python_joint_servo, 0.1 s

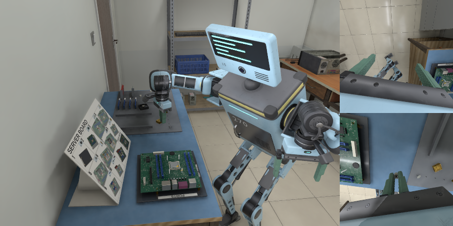R joints 124 58 -73 117 -80 107 67, 447 -279 132, -1 0 -100, -11 -99 0, 11. L joints 153 75 -87 117 114 -115 93, 380 379 225, -1 1 -100, 71 -71 -1, 110. Torso joints 322. Base. Camera 1019 610 751, -50 -72 -48, -82 57 -1
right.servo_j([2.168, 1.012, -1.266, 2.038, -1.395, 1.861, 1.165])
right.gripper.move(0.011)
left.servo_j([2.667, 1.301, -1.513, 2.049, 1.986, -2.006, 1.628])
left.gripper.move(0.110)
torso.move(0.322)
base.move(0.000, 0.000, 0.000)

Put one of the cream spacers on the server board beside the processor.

right.servo_j([2.244, 0.865, -1.374, 1.933, -1.403, 1.802, 1.171])
right.gripper.move(0.000)
left.servo_j([2.668, 1.302, -1.513, 2.049, 1.987, -2.006, 1.628])
